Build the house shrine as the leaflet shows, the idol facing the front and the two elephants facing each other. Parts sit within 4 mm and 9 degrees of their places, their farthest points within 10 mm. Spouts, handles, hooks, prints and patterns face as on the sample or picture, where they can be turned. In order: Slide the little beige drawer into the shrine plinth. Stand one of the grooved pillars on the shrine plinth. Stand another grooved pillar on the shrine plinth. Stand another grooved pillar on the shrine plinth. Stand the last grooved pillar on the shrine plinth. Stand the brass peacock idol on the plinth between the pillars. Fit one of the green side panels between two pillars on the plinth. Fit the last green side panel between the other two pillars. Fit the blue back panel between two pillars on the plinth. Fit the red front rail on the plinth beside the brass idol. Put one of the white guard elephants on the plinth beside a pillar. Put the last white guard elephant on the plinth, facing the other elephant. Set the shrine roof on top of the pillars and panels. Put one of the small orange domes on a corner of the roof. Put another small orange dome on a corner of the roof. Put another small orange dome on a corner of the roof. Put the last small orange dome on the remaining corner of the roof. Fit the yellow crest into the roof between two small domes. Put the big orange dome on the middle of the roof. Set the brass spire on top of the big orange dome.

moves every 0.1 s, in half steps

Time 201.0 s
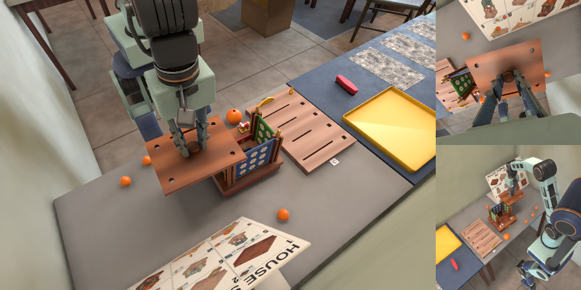C554 R483603324500600499410500456029e460489397

R586494560
R584494560500498500500
R581496557500496500500
R571496549
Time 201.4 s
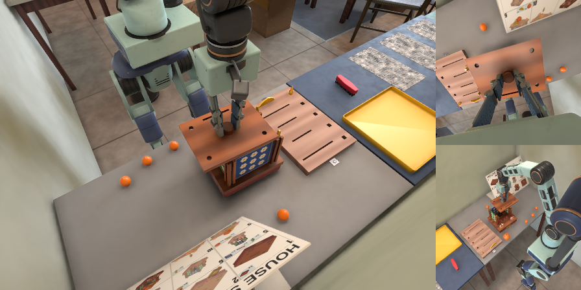C554 R502603336500600499411500454029e465487403

R557498539
R536506525
R519516512500498500500
R507518505
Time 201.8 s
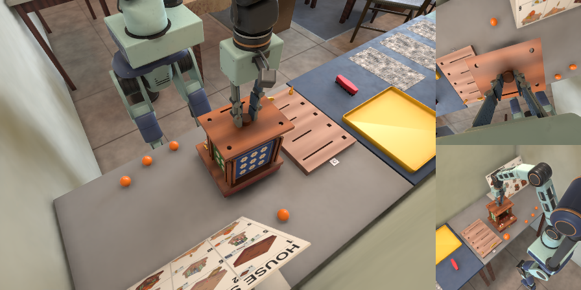C554 R513604344500600499412500452029e469488404

R500516502
R498508500
hold
R500498500
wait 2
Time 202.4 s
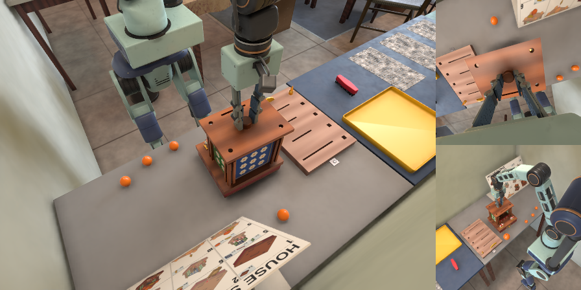C554 R513607344500600499412500452029e469488403

R500504500
R500508500
R500510500
R500508500
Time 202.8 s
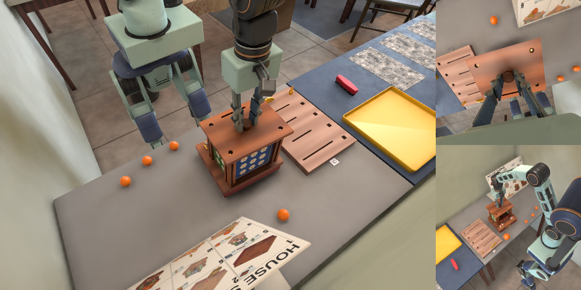C554 R514609344500600499412500452029e470489403

R498508500
R498510500
R500510500
R502510500
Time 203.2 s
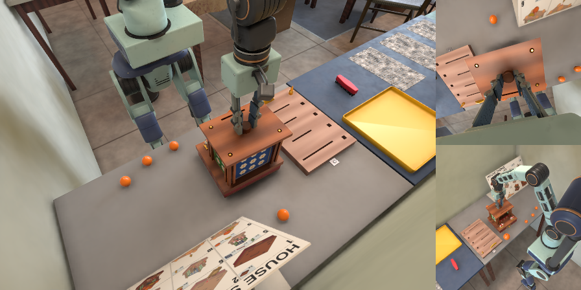C554 R513611344500600499412500452029e470489402

R500510500
R500508500
R500508500
R500508500
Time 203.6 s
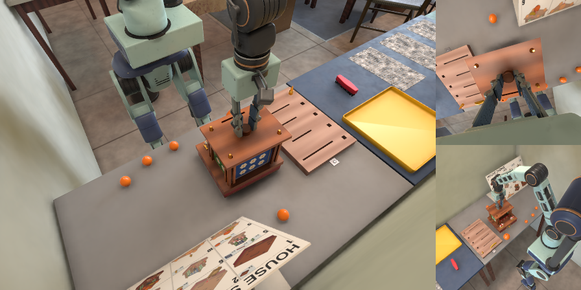C554 R514614344500600499412500452029e471490401

R500508500
R500508500
R500498500
hold
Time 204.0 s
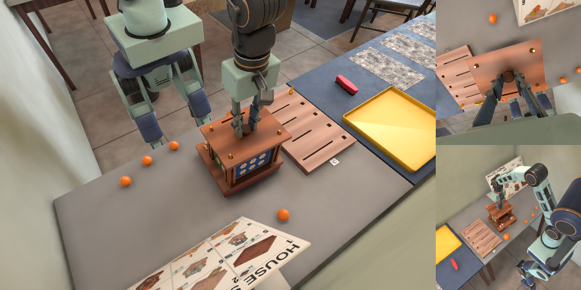C554 R514614344500600499412500452029e471490401

hold
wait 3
R500500500500500500511
hold
hold
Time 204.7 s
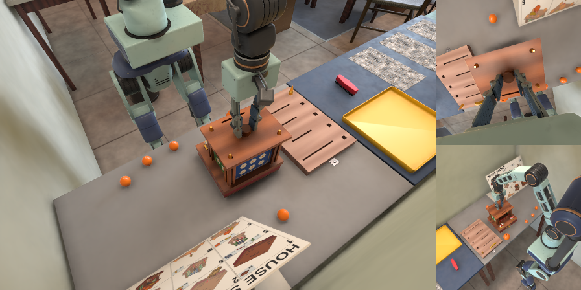C554 R514614344500600499412500452038e471490401

hold
hold
hold
R498486500500500500505
R500472500
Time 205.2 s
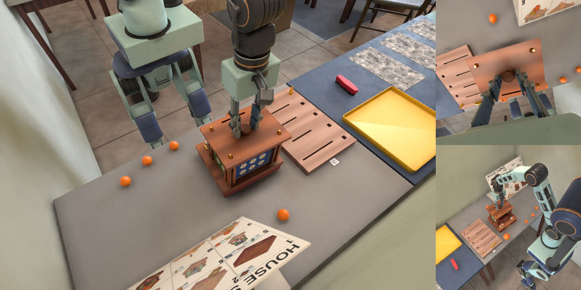C554 R513613344500600499412500452040e471490401

R502466498
R503472495
R512482479
R525494462500498500500
